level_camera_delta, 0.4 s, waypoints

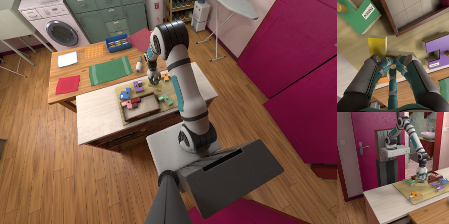R -114 761 646, 0 100 0, -52 0 85, 10, tips 0 -13 145, 12 -4 145, 8 11 145, -8 11 146, -12 -4 145. Base. Camera 869, 0 90 43, 100 0 0

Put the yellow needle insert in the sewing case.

R492500436499587500490t500515491i481506487m488484487r512482486l519507487 B500500500
